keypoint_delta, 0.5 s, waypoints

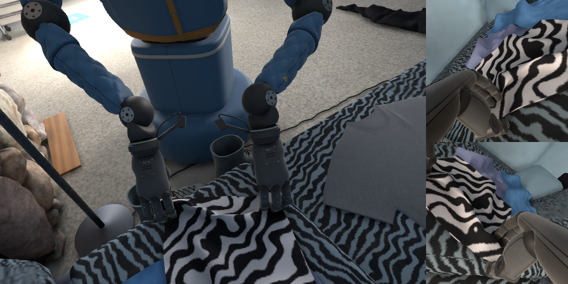R -166 507 322, 0 100 0, 16 0 -99, 40, tips 17 18 124, 26 75 124, 6 75 125, -15 75 121. L 59 514 331, 0 100 0, -16 0 99, 36, tips 17 -20 123, 26 -72 124, 6 -73 124, -15 -73 121. Camera 826, -8 70 71, 99 12 0

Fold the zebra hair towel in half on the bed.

R500500501504500482498500516t500510500i500493500m500491500r500491500 L499503507503502477499498502t500494500i500506500m500506500r500507500
